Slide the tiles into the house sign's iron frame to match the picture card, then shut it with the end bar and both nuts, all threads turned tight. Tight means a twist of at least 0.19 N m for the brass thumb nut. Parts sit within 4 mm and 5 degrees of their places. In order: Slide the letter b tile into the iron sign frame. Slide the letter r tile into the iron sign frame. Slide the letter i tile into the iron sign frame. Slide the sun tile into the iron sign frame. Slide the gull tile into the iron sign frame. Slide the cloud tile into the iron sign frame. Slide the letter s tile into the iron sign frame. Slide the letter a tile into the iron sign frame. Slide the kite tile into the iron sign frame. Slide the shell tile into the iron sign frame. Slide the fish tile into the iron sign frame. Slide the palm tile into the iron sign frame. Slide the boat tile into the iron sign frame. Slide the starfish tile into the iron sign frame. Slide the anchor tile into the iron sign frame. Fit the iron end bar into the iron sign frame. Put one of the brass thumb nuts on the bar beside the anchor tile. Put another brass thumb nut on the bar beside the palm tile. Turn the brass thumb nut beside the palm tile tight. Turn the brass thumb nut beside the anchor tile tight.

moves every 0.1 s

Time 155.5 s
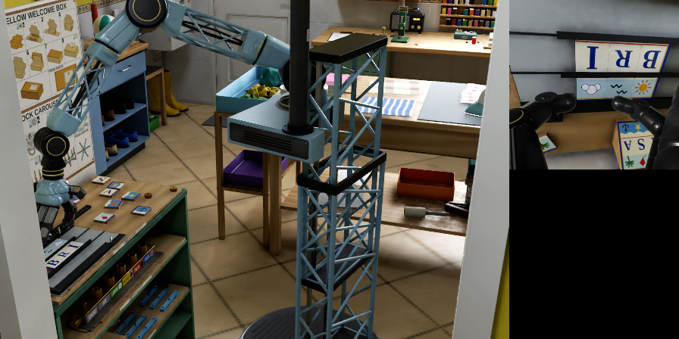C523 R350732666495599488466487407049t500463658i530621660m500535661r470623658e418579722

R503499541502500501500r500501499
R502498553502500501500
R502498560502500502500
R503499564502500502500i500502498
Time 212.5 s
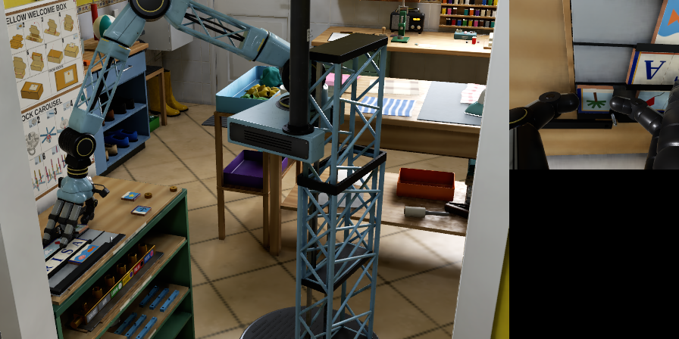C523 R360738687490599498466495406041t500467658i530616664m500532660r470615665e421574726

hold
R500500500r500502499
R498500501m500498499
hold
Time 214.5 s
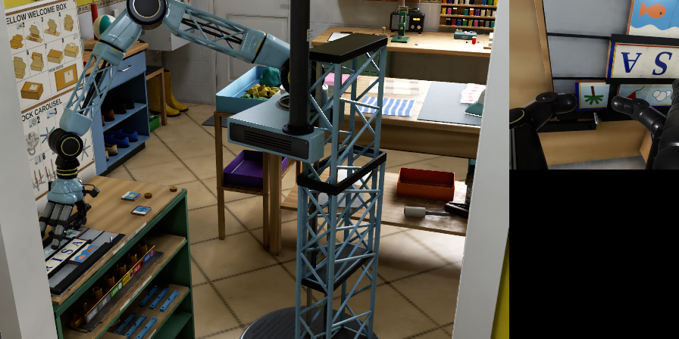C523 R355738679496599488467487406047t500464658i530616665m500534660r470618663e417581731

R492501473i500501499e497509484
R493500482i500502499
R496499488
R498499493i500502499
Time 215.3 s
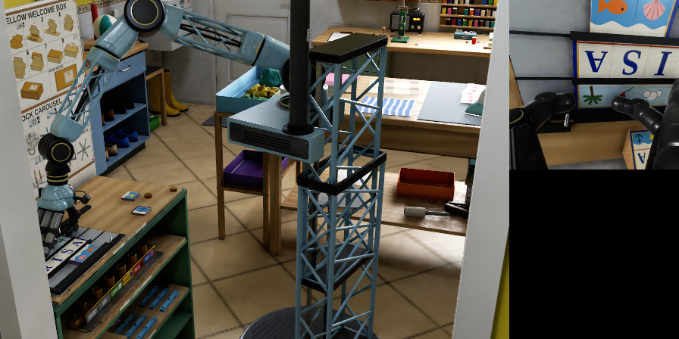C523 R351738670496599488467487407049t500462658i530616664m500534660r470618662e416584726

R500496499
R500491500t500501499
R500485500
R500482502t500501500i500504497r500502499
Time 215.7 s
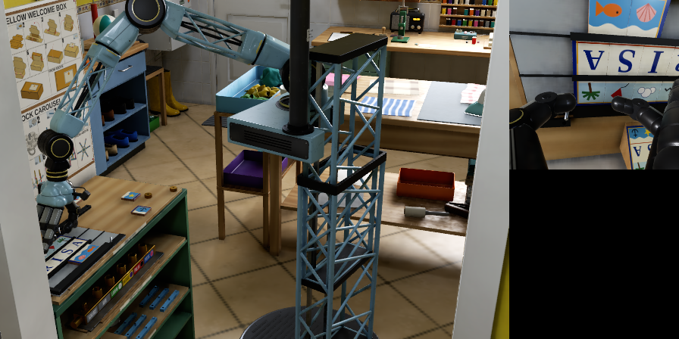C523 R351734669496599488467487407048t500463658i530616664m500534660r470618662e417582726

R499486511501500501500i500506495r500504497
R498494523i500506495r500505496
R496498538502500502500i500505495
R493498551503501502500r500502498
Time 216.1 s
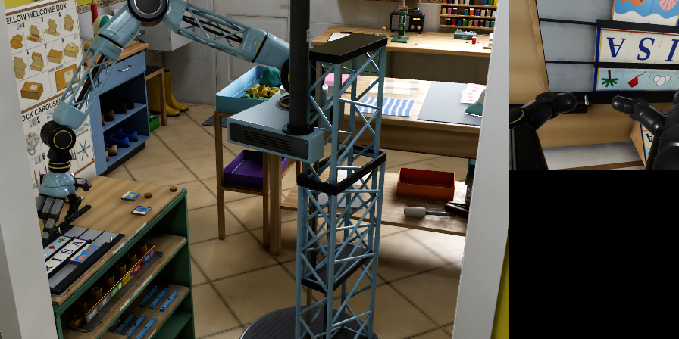C523 R350731681493599490467488406048t500463658i530622660m500534660r470623658e419577730

R493498558504501503500i500503497
R494499561504500503500i500503497r500501499
R493499563504500503500i500503497r500503497
R492500563504500503500i500503497
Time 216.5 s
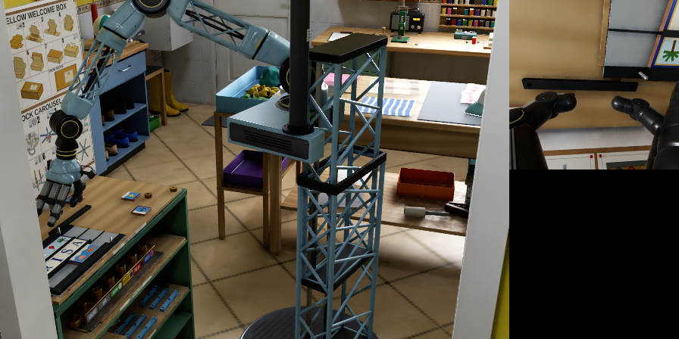C523 R346731707489599495467492406048t500463658i530619662m500534660r470622659e421573741

R492501563504500503500i500503497
R493501562504500503500i500503497
R493501559504501503500i500503497
R494502555504501503500i500503497
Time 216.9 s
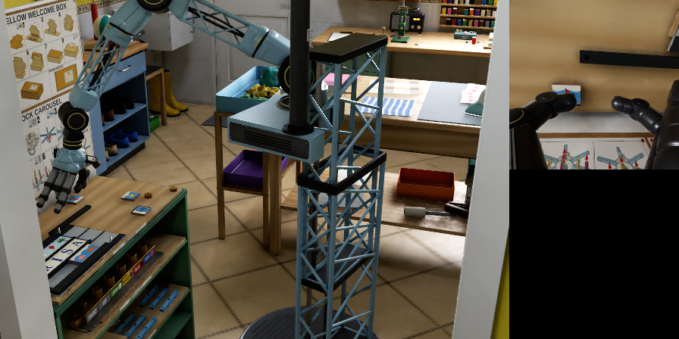C523 R343731733484599501467496406048t500463658i530617664m500534660r470622659e423572752

R495502543503500502500
R497502530502500502500
R498501517
Ri500506495
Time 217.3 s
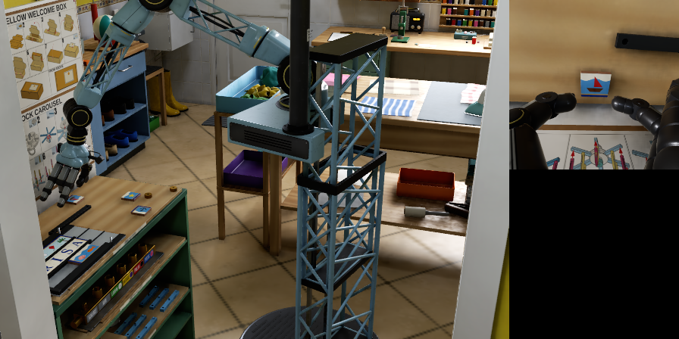C523 R342732744482598503467497406048t500463658i530616665m500534660r470622659e423573758

R500500500501500500500
hold
R500501499i500505496
R500508499i500505496
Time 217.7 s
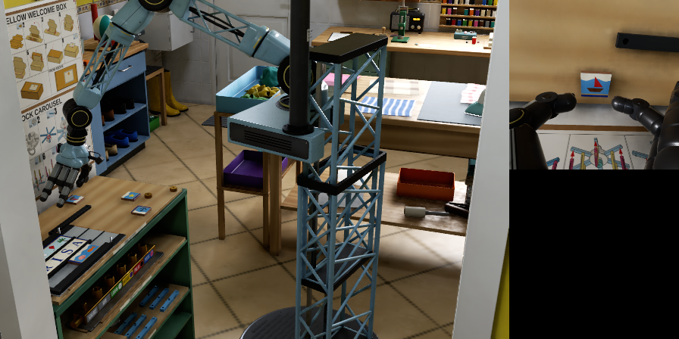C523 R342733744482598504467498406048t500463658i530619662m500534660r470622659e423573757

R500515499i500505496
R500517499i500504496
R500514500i500503497
R501510501
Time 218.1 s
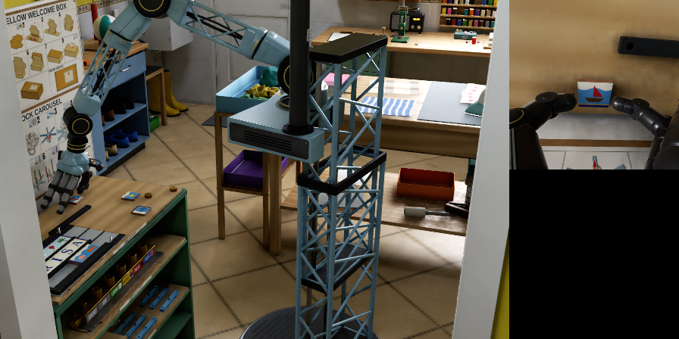C523 R342739744483598504467498406048t500463658i530624658m500534660r470622659e421577756

R500508501t500501500m500499500r500502498
Rt500504500m500495500
R500501500
Rm500499500r500503497
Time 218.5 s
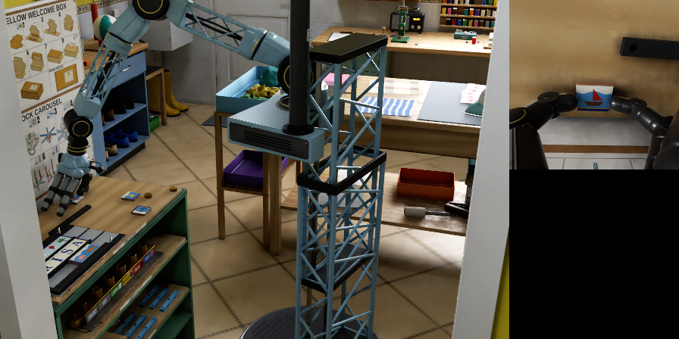C523 R342741744482598504467498406042t500466658i530624657m500531660r470621660e420579756

Rt500504500
Rt500503499i500498502m500497499r500502498
R500499499t500502499i500494505r500500499
R500495499i500493506r500499501
R500491500i500494505
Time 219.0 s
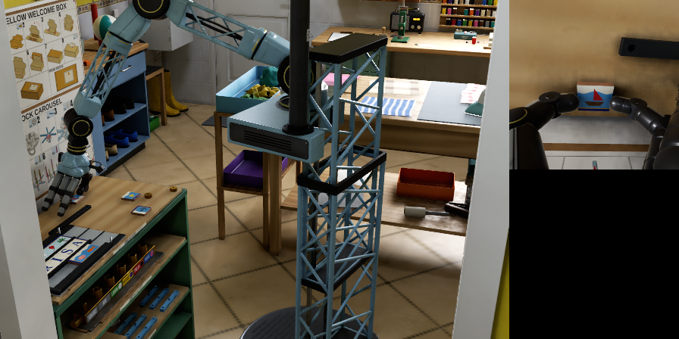C523 R342740744482598504467498406041t500467658i530619662m500532660r470618663e420578756

R500485501i500494504r500501499
R501483499500502500500
R506487493500509500500
R512492486500517500500i500499501r500498502
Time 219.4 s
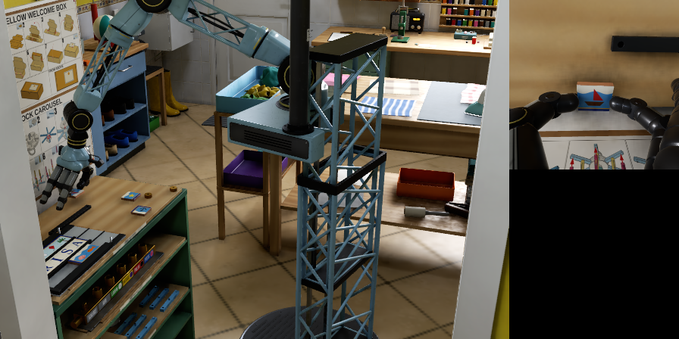C523 R343734742483598505459497409041t500467658i530614665m500532660r470619662e422573754

R517496477500526500500i500499501r500496503
R520496473500533500500
R522496470500537499500r500499500
R523496469500538499500r500499500
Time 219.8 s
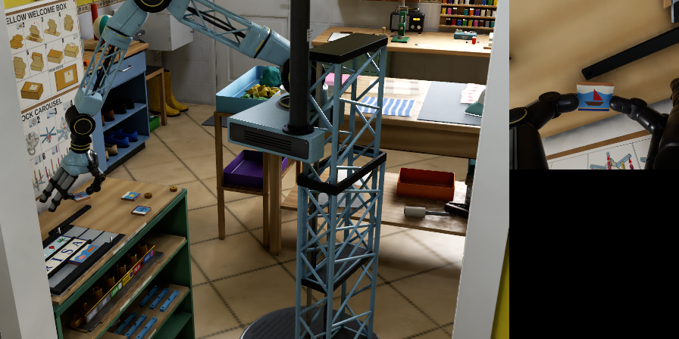C523 R352732731487598512421497439041t500467658i530613666m500531660r470615665e424568733

R523496468500540500500r500498501
R525497465501544500500
R526498463501547499500
R525498462500548499500
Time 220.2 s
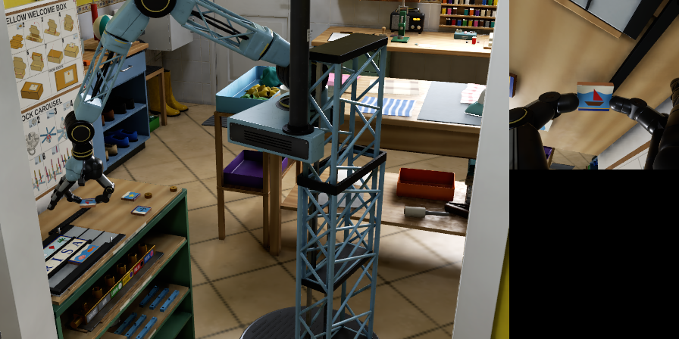C523 R363731716497598517400497501041t500467658i530613666m500531660r470613666e427566709

R524498463500549499500
R523499464500549499500
R521500464500549499500
R519500466500549500500
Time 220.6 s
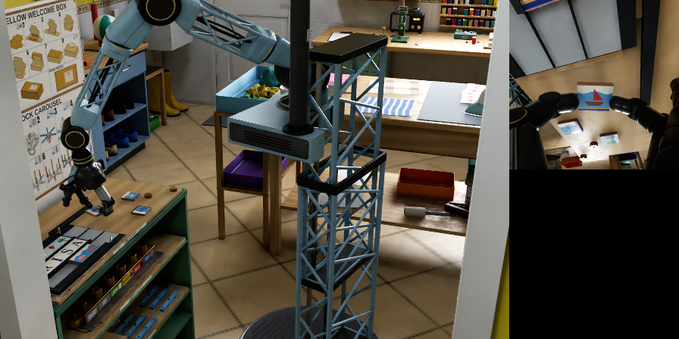C523 R372731701509598515427497568041t500467658i530613666m500531660r470613666e432568693

R518500467500549500500
R517500467499548500500
R516501467499548500500
R515501470499546499500
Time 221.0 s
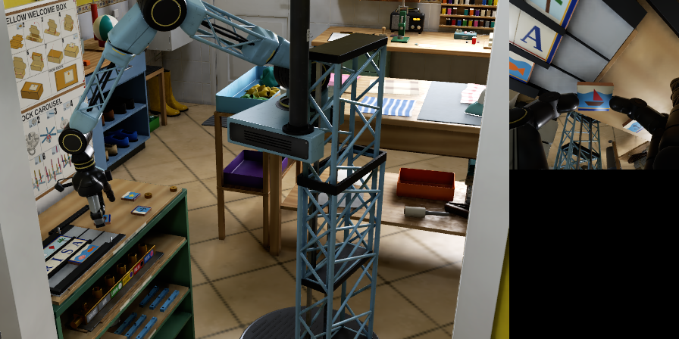C523 R380731687516599505490497599041t500467658i530613666m500531660r470613666e436569683

R514501473500542499500
R510501479500533500500
R508501485499522500500
R504500494499511500500
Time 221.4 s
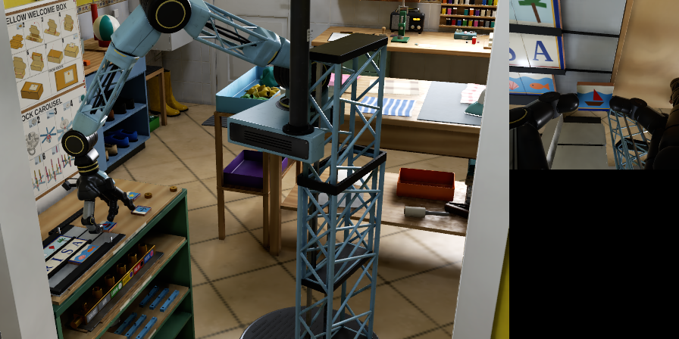C523 R384732678517598497533497594041t500467658i530613666m500531660r470613666e439569677

R501500499
hold
hold
R500507501501499503500
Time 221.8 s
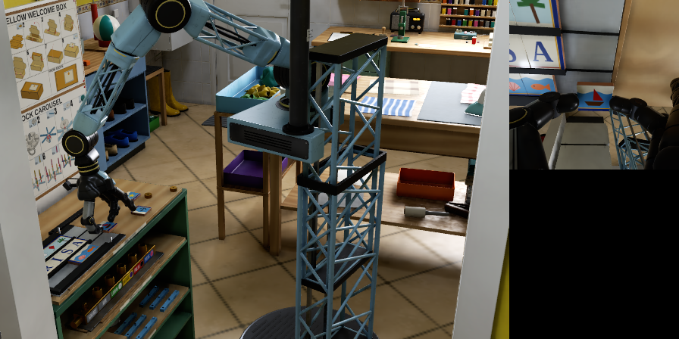C523 R383732678517599497533498594041t500467658i530613666m500531660r470613666e439569678

R499513501502499506500r500501500
R500515501502499505500i500501499m500497499r500501499
R501512500502500504500i500502499r500502499
R500508500r500502499
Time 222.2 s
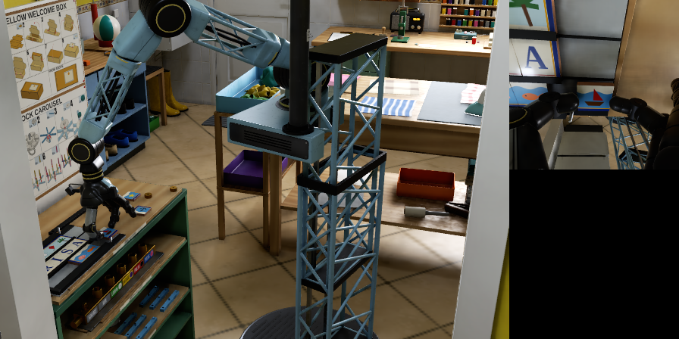C523 R383738679510599500533497594041t500467658i530615665m500531660r470615665e439572675

R500504500500500501500i500502499r500502498
R500502501i500501499m500498499r500501499
R501501501i500501499r500503497
R502500499
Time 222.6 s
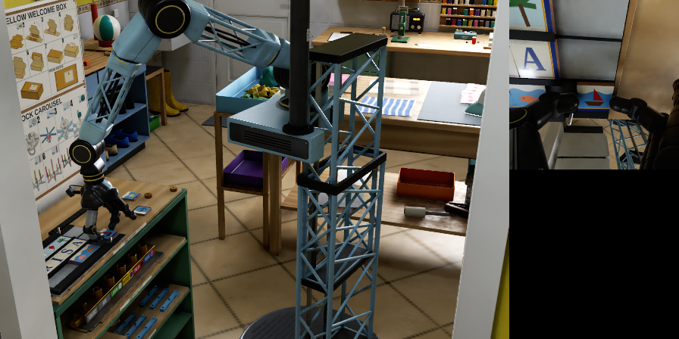C523 R383739679510600499533497594041t500467658i530616664m500532660r470613667e438572675

R503500498i500501499
R501500500499500496500i500501499r500507494
R499501501497500493500t500501500r500505496
R498501501498500494500m500499500r500502499
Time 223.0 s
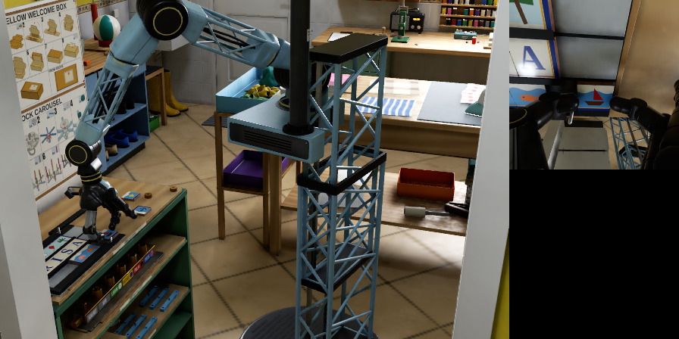C523 R384739678516599497533497594041t500467658i530617663m500532660r470615665e436574676

R499501499t500499500i500499501m500501500r500499501
Ri500499501r500499501
Rt500498500m500502500
Rt500497500i500501499m500502500r500501499
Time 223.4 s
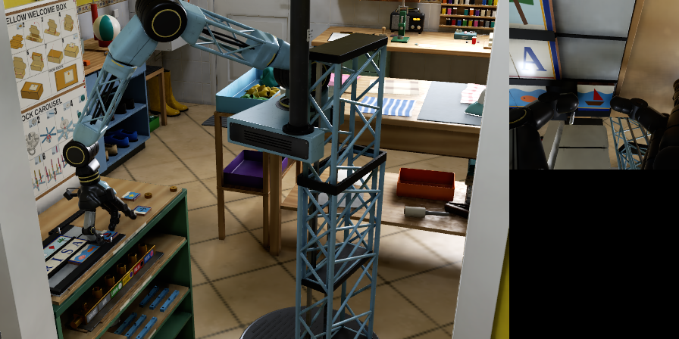C523 R383740678517598497533497594044t500466658i530616664m500533660r470614666e436575677

Rt500496500i500504496m500502500r500506495
R501499500t500497500i500506495
R500499498499500504500i500506495r500505496
R499499492497500514500r500505496e510482501
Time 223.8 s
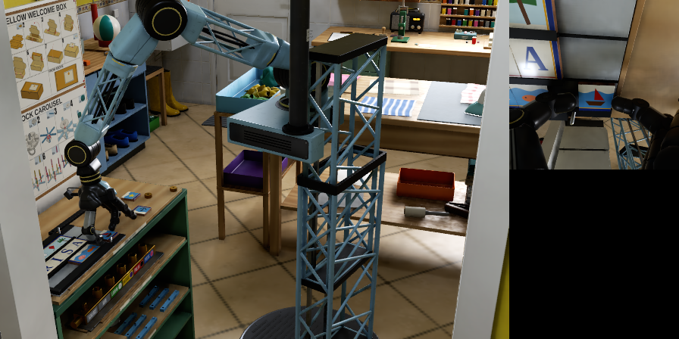C523 R383740677513599496533500595048t500463658i530622659m500534660r470616664e436574677

R497497485497501519500i500503498r500505496e515480495
R494497476499501513500r500505496
R489499467r500505495
R486501462r500504496
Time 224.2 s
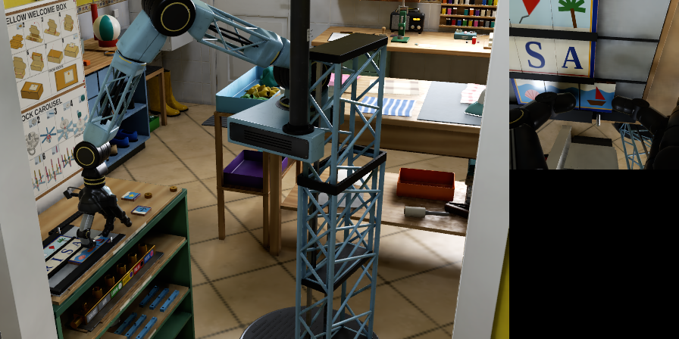C523 R379739666498600494533506594049t500463658i530625657m500535660r470620661e441570672

R488500464
R491499472r500505496
R494500482
R497500492r500507494
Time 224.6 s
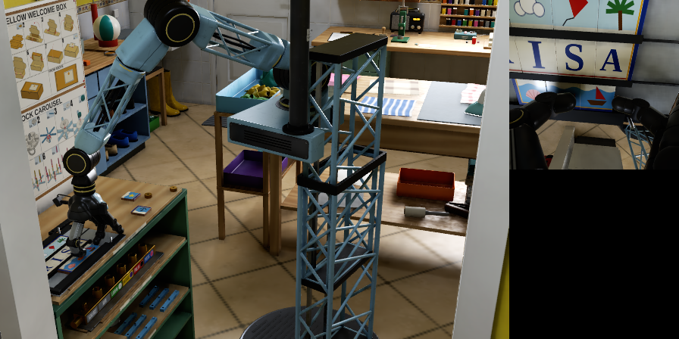C523 R376739656498600495533506594049t500463658i530624657m500535660r470622659e444575664

Rr500503497
hold
hold
R500495500
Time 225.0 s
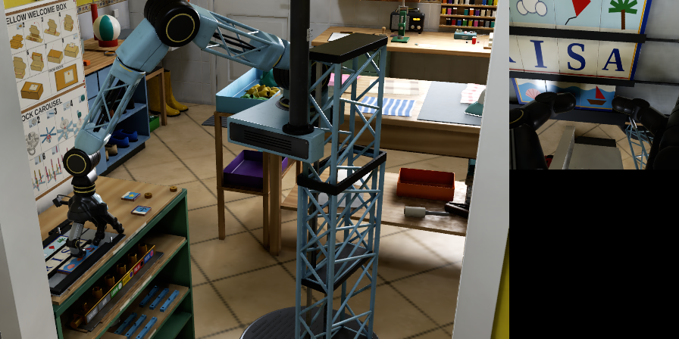C523 R376739655498600494533506594049t500463658i530624657m500535660r470625657e444575664

R500490500
R500485500
R500483502
R501488510
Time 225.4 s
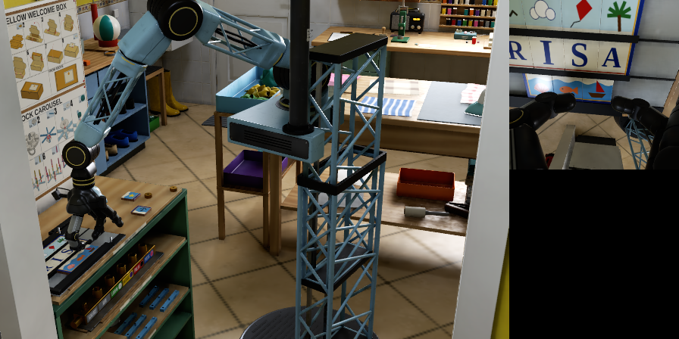C523 R376733656497600494533506594049t500463658i530624657m500535660r470625657e446571664

R503494521501500499500
R505498536
R507498547501500499500
R508498555
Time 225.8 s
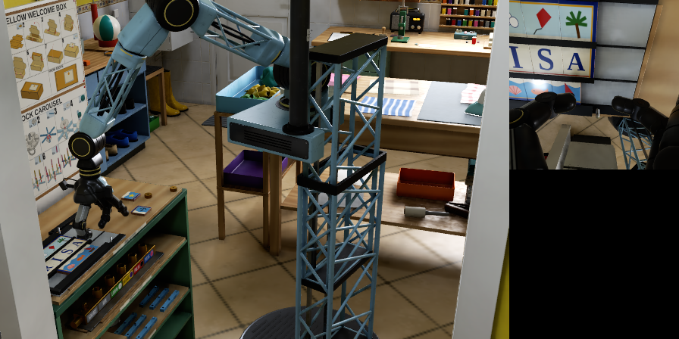C523 R378732672498600496533505594049t500463658i530624657m500535660r470625657e444567671

R508498557502500500500
R508499558
R508499558502500499500
R508500559
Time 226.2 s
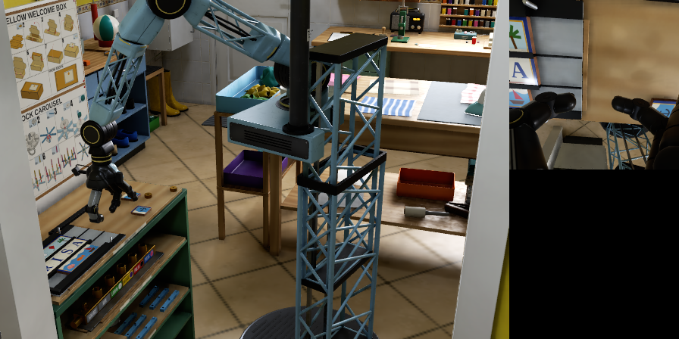C523 R381731696499600498533503594049t500463658i530624657m500535660r470625657e439562685

R508500559502501499500
R508500558502501499500
R509500558502500499500
R509501559502500499500
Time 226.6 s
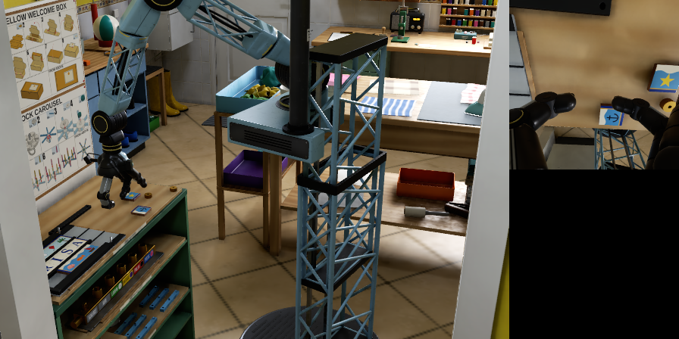C523 R385732721500600500533500594049t500463658i530624657m500535660r470625657e434559701

R508501559
R507501555502500499500
R507501550
R506501539
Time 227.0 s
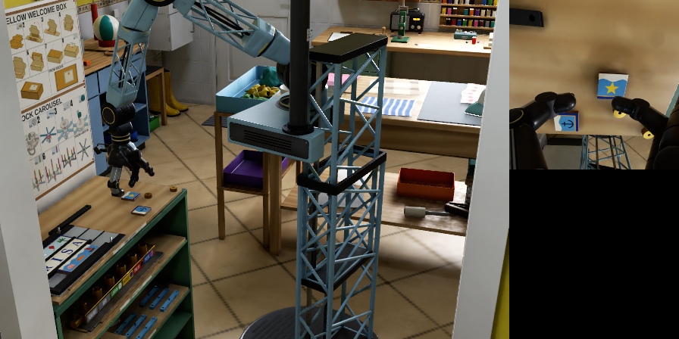C523 R388732744501600502533498594049t500463658i530624657m500535660r470625657e431559716

R505501529501501500500
R503501515
R501500504
hold
